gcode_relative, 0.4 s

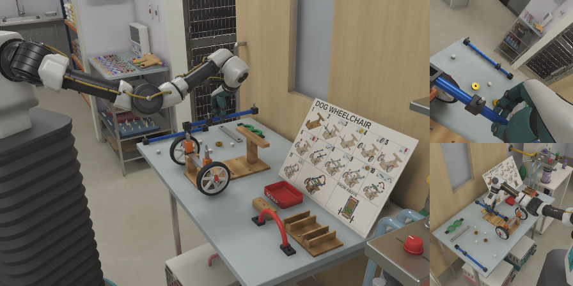R 521 -472 186, 0 1 -100, 50 87 0, 11, tips 15 34 124, 24 59 125, 6 60 125, -10 42 56, -22 42 51. Base. Camera -646 -1269 734, 74 53 -42, 56 -83 -5

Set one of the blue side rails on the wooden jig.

G91 G1 X-0.3 Y1.1 Z-16.5 A0.0 B0.0 C0.0 S0.0
